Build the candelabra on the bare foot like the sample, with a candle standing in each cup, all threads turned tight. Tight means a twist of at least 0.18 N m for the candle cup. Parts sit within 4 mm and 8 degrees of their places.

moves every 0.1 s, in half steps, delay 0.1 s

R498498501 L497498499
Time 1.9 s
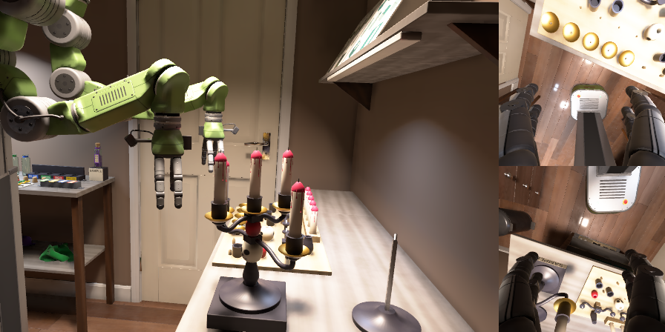C510 R453551441500600500472500596126t518426647i518574647m482574647r482426647e380511441 L469551545500600500528500404126t518574647i518426647m482426647r482574647e393505539

R508504504501508494500t500506500i500494500m500494500r500506500 L495498511500498500500
R522510512502522489500t500512500i500489500m500489500r500511500e500508500 L493500526500494500500
R541520521503538479500t500511500i500489500m500489500r500511500e500512500 L491500547500488500500
R556528530503552472500t500509499i500489499m500489499r500511499 L488500564500484500500
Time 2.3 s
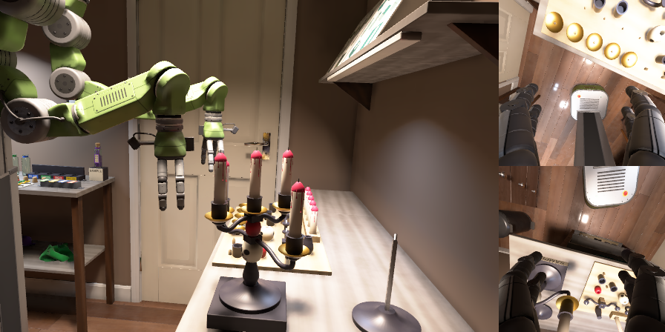C510 R457553443505600501482500598114t518435647i518565647m482565647r482435647e380512441 L468551548500600500531500405126t518574647i518426647m482426647r482574647e393504540

R562534535501560466500t500506500i500489500m500489500r500511500 L485500568500484500500
R562534538497564463500t500505500i500489500m500489500r500511500 L488498564500484500500
R557540539493566464500t500506500i500488500m500488500r500512500 L489498551500488500500
R551542540488566465500t500507500i500489500m500489500r500511500 L492498534500490500500
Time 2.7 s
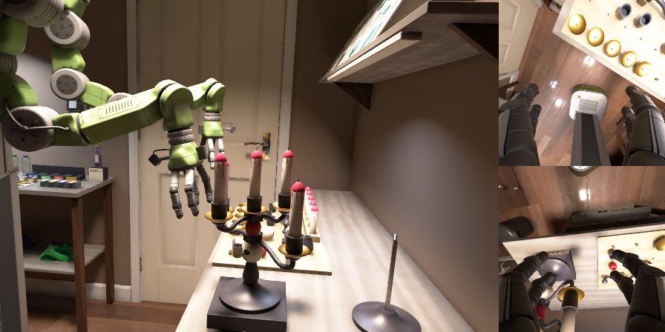C510 R468559449523597495518501598096t518442647i518554647m482554647r482446647e380517441 L466551560500600500540500408126t518574647i518426647m482426647r482574647e392505544

R545546542485566467500t500508500i500489500m500489500r500511500 L493498519
R536550543482564466500t500508500i500488500m500488500r500512500
R525552544480560470500t500508500i500488500m500488500r500512500
R510552544479556476500t500509500i500495500m500495500r500505500
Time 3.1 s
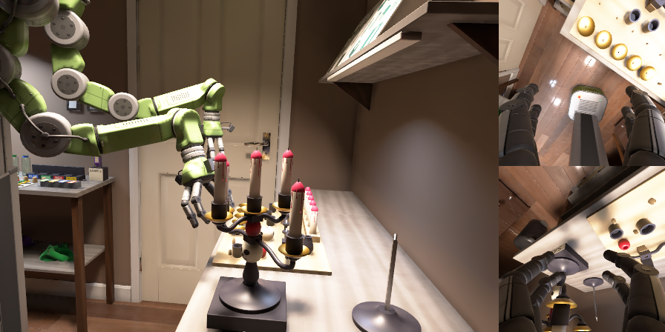C510 R479570457537587467565501576070t518453647i518539647m482539647r482461647e385520444 L465551565500600499544500410126t518574647i518426647m482426647r482574647e392505546

R501542538482546481500t500509500i500495500m500495500r500505500
R495532528487534487500t500511500
R493520514493520493500t500502500i500494499m500494499r500506499
R493508504t500506499i500487498m500487498r500513498 L497498499
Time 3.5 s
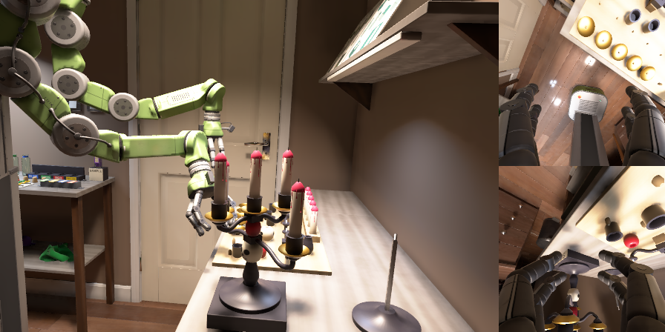C510 R480578464534577446584500554052t518465647i518533647m482533647r482467647e395520452 L465551565500600500544500410126t518574647i518426647m482426647r482574647e392505546

Rt500503500i500500499m500500499r500500499
R496498498500500500500t500506499i500496499m500496499r500504499
Rt500501500i500506501m500506501r500494501
hold
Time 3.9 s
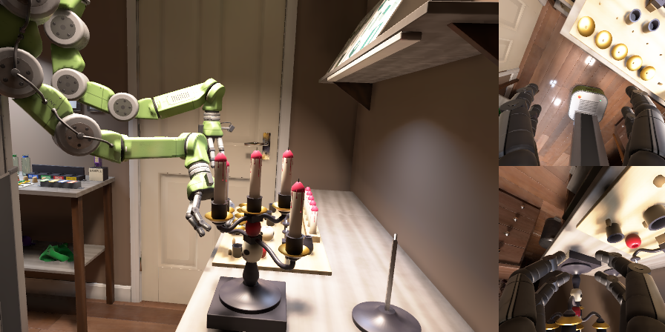C510 R479578464534576445585500552043t518469646i518527646m482527646r482473645e396520453 L465551565500600500544500410126t518574647i518426647m482426647r482574647e392505546

hold
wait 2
Ri500501500m500501500r500499500
hold
hold
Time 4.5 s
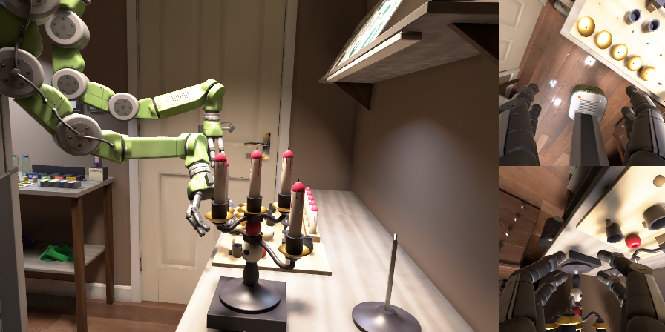C510 R479578464534576445585500552047t518468646i518531647m482531647r482469647e396520453 L465551565500600500544500410126t518574647i518426647m482426647r482574647e392505546

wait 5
L496498498
L496496498
hold
hold
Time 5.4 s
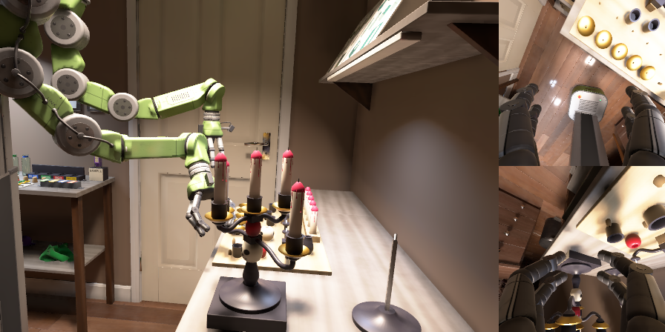C510 R479578464534576445585500552048t518468646i518532647m482532647r482468647e396520453 L465551565500600500544500410126t518574647i518426647m482426647r482574647e392505546

hold
B503499505
B511497517
B522495534
R503502501 B533493549
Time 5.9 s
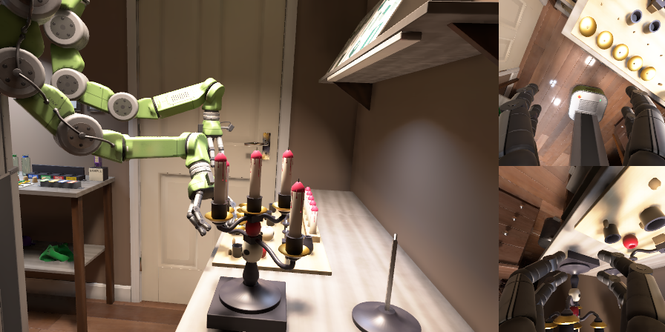C510 R481578466535576446584500554048t518468646i518532647m482532647r482468647e398520454 L464551567500600500546500411126t518574647i518426647m482426647r482574647e392505547

B542492562
B547491570
B549490573
B547491571
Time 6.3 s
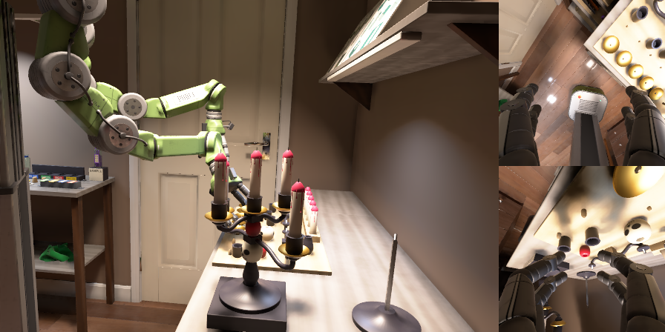C510 R498578490543576452574500567048t518468646i518532647m482532647r482468647e418520465 L466551587500600500560500420126t518574647i518426647m482426647r482574647e397505556

B543492565
L491496497502500499500 B536493555
B526494540
B515497524
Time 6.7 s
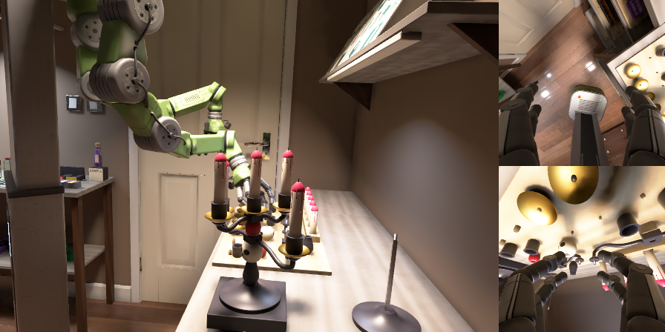C510 R513579520551576461561500579048t518468646i518532647m482532647r482468647e438520480 L463551610500600500573500432126t518574647i518426647m482426647r482574647e400505565

hold
hold
hold
hold
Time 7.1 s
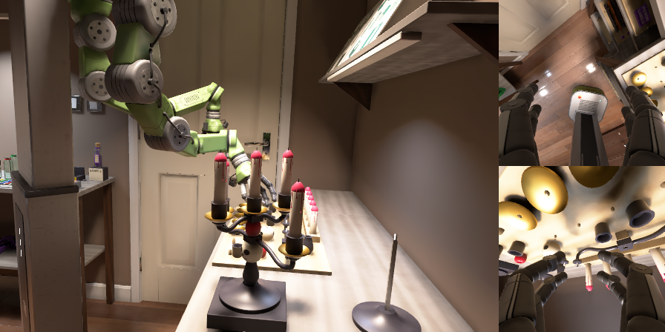C510 R514579528553576463557500582048t518468646i518532647m482532647r482468647e442520484 L461551615500600500576500435126t518574647i518426647m482426647r482574647e401505568

hold
hold
R514498481500506500500
R525494454500512500500
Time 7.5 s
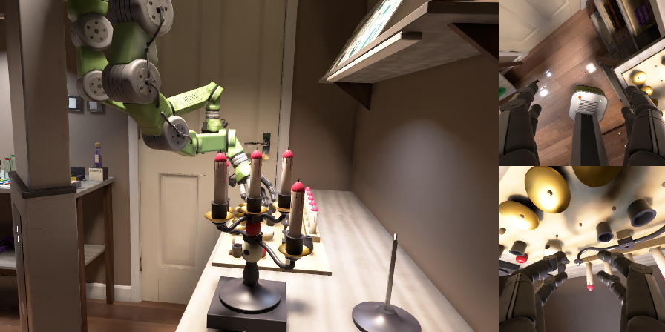C510 R514579527553576463557500582048t518468646i518532647m482532647r482468647e442520485 L461551614500600500576500435126t518574647i518426647m482426647r482574647e401505568

R540490427500520500500
R552486409500528500500
R561486401500532500500
R564490399500532500500
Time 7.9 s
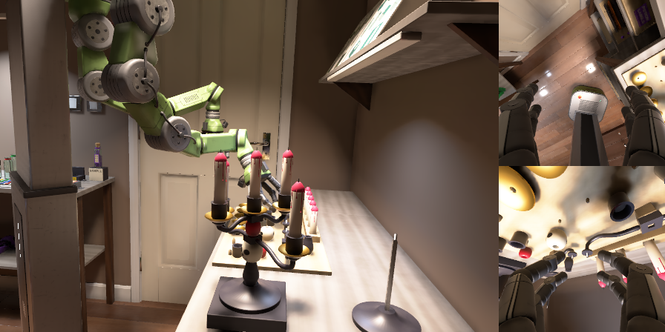C510 R522577515547577456568500574048t518468646i518532647m482532647r482468647e444520482 L461551614500600500576500435126t518574647i518426647m482426647r482574647e401505568

R567494399499532498500
R566496400499532498500
R556498412499530498500
R545504424500528500500
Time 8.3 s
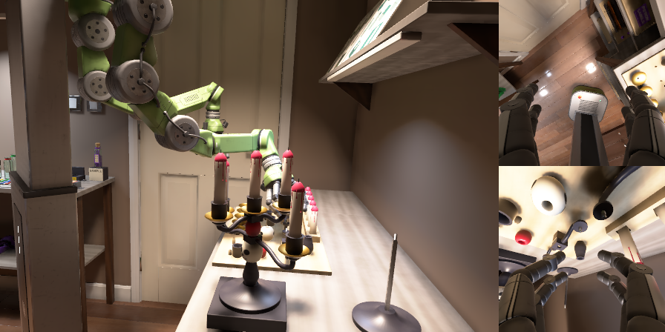C510 R535576494536577447583500556048t518468646i518532647m482532647r482468647e451519481 L461551614500600500576500435126t518574647i518426647m482426647r482574647e401505568

R530512448500522500500
R518518469500516500500
R507514486
hold
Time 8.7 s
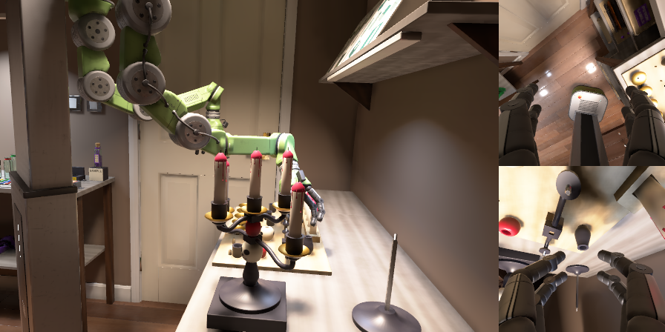C510 R542578482526577442591501542048t518468646i518532647m482532647r482468647e459517482 L461551614500600500576500435126t518574647i518426647m482426647r482574647e401505568

hold
hold
hold
hold
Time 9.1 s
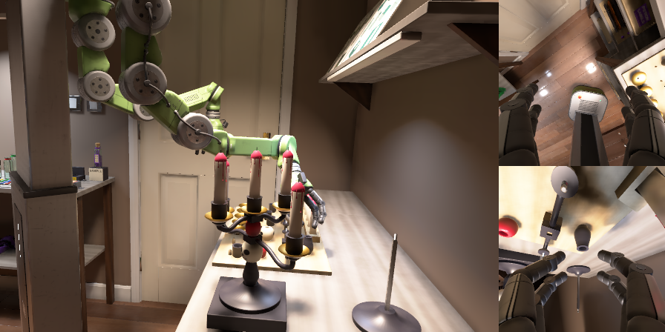C510 R543579482526577441591501541048t518468646i518532647m482532647r482468647e459517482 L461551614500600500576500435126t518574647i518426647m482426647r482574647e401505568

R498498501
hold
hold
R497498499
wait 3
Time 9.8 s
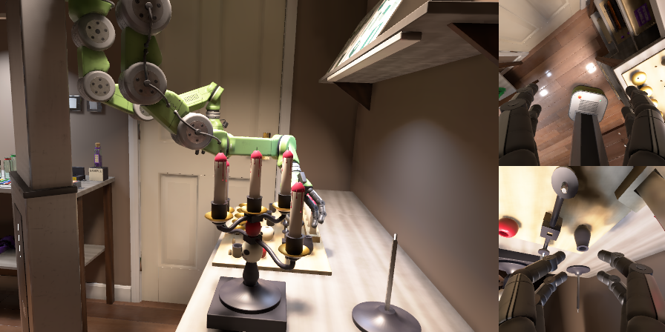C510 R543579482526577441591501541048t518468646i518532647m482532647r482468647e459517482 L461551614500600500576500435126t518574647i518426647m482426647r482574647e401505568

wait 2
R503516491501500497500t500501500
R508532483t500504500i500494499m500494499r500506499
R508538480t500502500i500498500m500498500r500502500
R507532481t500506500i500493500m500493500r500507500
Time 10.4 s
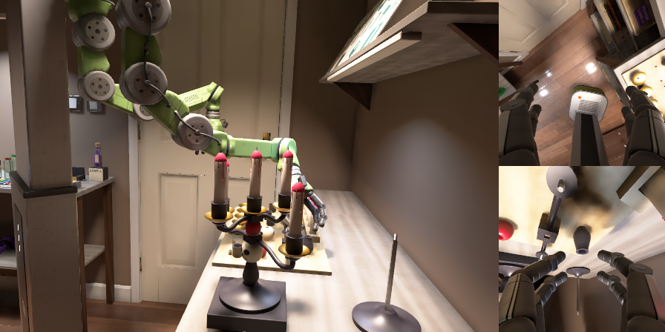C510 R544582480527577441591500541046t518469646i518531646m482531646r482469646e460518482 L461551614500600500576500435126t518574647i518426647m482426647r482574647e401505568

R504518488t500510500i500490500m500490500r500510500
Rt500511500i500489500m500489500r500511500
R499498498t500511500i500489500m500489500r500511500
Rt500508500i500492500m500492500r500508500
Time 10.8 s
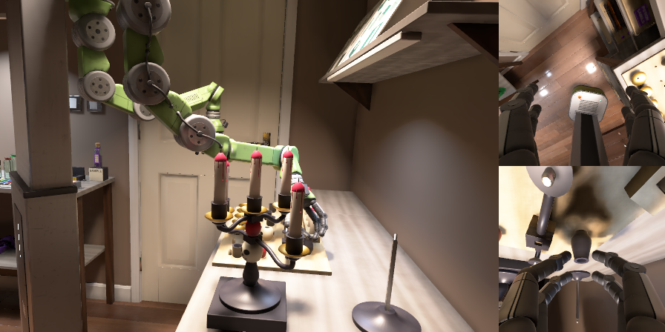C510 R545587478527577441591500541030t518477646i518523646m482523646r482477646e461518481 L461551614500600500576500435126t518574647i518426647m482426647r482574647e401505568

Rt500502498i500495498m500497498r500503498
Rt500506496i500489495m500493496r500507496
Rt500509495i500484492m500490494r500510494
Ri500486494m500491496r500509496
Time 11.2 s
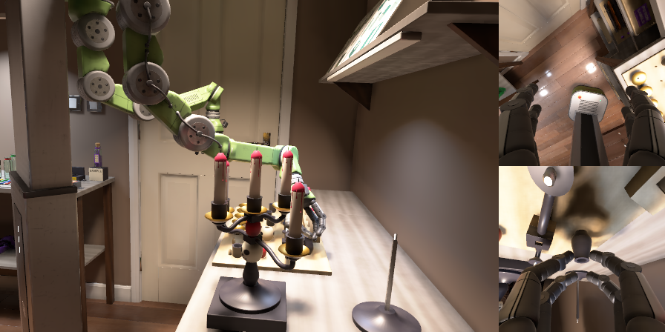C510 R545587478527577442591500541022t518481646i518519646m482514645r482486645e461518481 L461551614500600500576500435126t518574647i518426647m482426647r482574647e401505568

Rt500512496i500485495m500493498r500507498
hold
hold
hold
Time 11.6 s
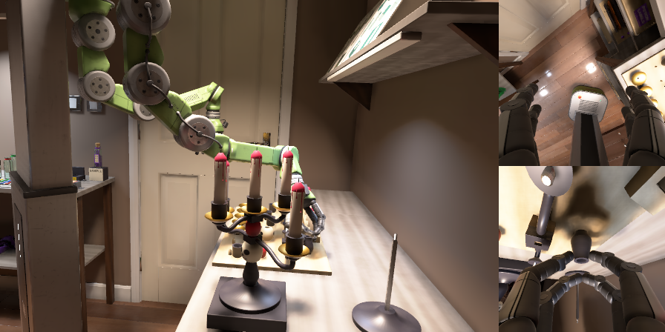C510 R545587478527577442591500541020t518482646i518518646m482507642r482493642e461519481 L461551614500600500576500435126t518574647i518426647m482426647r482574647e401505568

R497478499
R499458496
R507448481
R513448458
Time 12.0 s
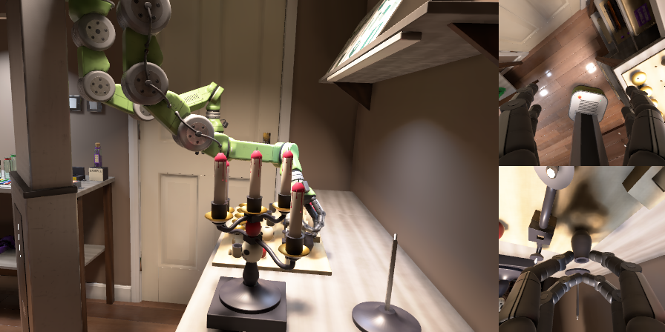C510 R545583478527577442591500542020t518482646i518518646m482507642r482493642e460518481 L461551614500600500576500435126t518574647i518426647m482426647r482574647e401505568

R522444432
R528440416
R534436407
R535436404499498498500
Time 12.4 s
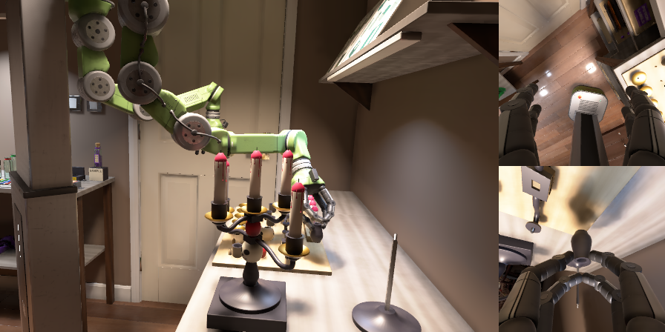C510 R549572466527577442591500541020t518482646i518518646m482507642r482493642e460517477 L461551614500600500576500435126t518574647i518426647m482426647r482574647e401505568

R533434403
R531436402
R533434403498500501500
R533438403
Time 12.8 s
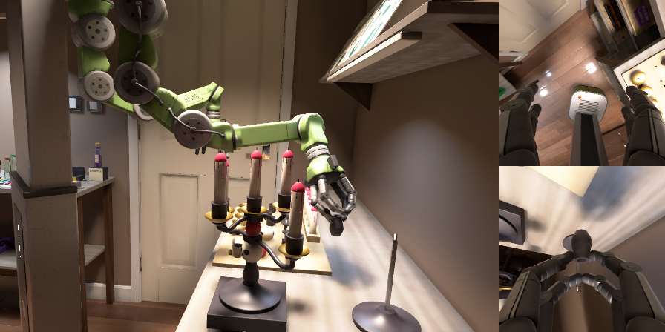C510 R557560446528577442591499542020t518482646i518518646m482507642r482493642e463515471 L461551614500600500576500435126t518574647i518426647m482426647r482574647e401505568

R534438400
R534440400
R533440403
R532444404
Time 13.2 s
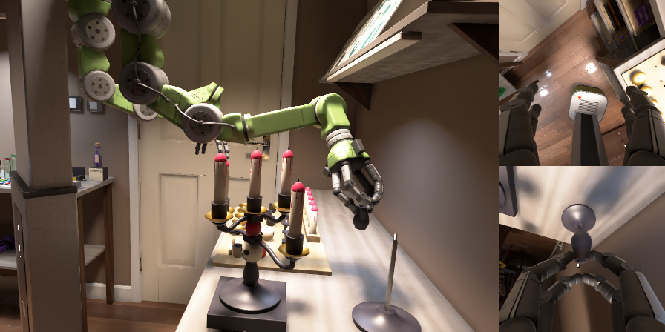C510 R564548425527577442591500542020t518482646i518518646m482507642r482493642e471510465 L461551614500600500576500435126t518574647i518426647m482426647r482574647e401505568

R528454413
R524466428
R514486449499498498500
R508502468
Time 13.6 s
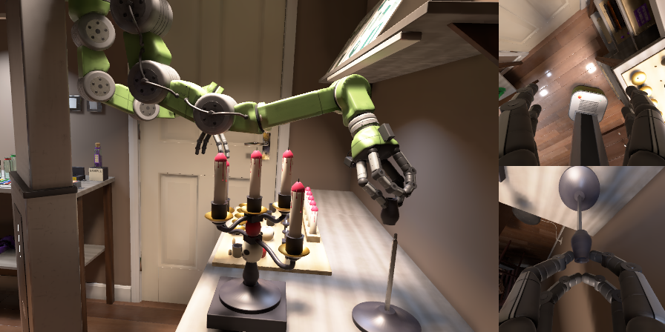C510 R570540409527577442591500542020t518482646i518518646m482507642r482493642e479504458 L461551614500600500576500435126t518574647i518426647m482426647r482574647e401505568

hold
R498500497
hold
hold
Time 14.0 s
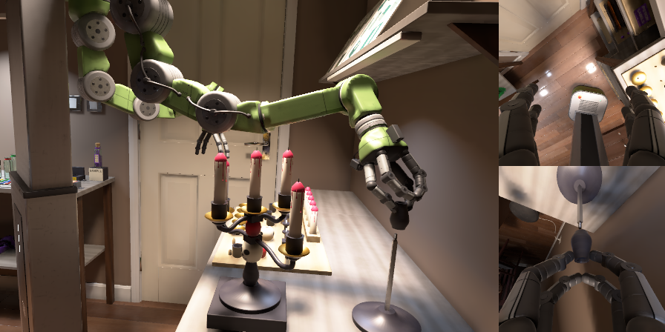C510 R573540403528576442590500543020t518482646i518518646m482507642r482493642e480504456 L461551614500600500576500435126t518574647i518426647m482426647r482574647e401505568

R497496502
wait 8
R496496501
hold
hold
hold
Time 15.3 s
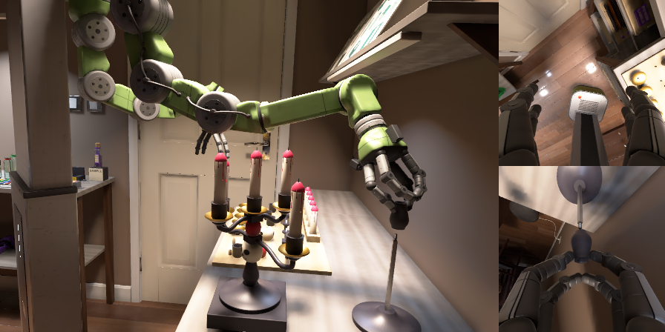C510 R572540403528576442590500543020t518482646i518518646m482507642r482493642e480504456 L461551614500600500576500435126t518574647i518426647m482426647r482574647e401505568

R494502502
R492510503502500499500
R492512503
R494510502
R496510501
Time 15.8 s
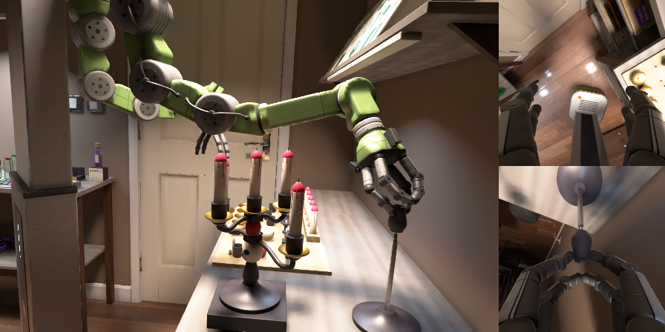C510 R572542403528577442590499543020t518482646i518518646m482507642r482493642e479505456 L461551614500600500576500435126t518574647i518426647m482426647r482574647e401505568

R496514501
R496514501
R496518501
R496530501
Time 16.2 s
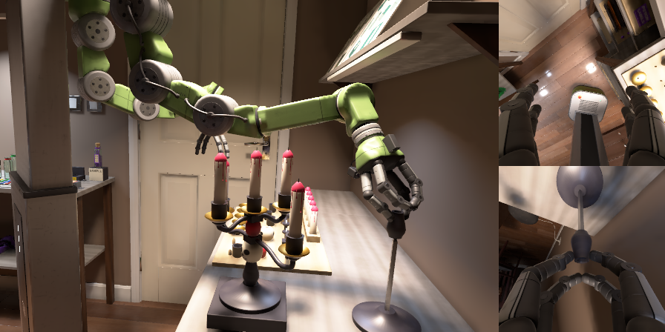C510 R572544403528577442590499543020t518482646i518518646m482507642r482493642e479506456 L461551614500600500576500435126t518574647i518426647m482426647r482574647e401505568

R496546501
R497560499t500510497i500484494
R498568501
R497570502
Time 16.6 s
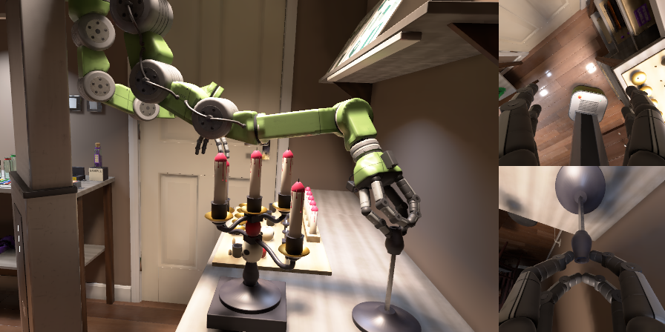C510 R571552403528577442590499543020t518482646i518518646m482507642r482493642e478508456 L461551614500600500576500435126t518574647i518426647m482426647r482574647e401505568

R497570502
R496570501
R496568501t500512496i500483494m500495499r500505499
R496562501
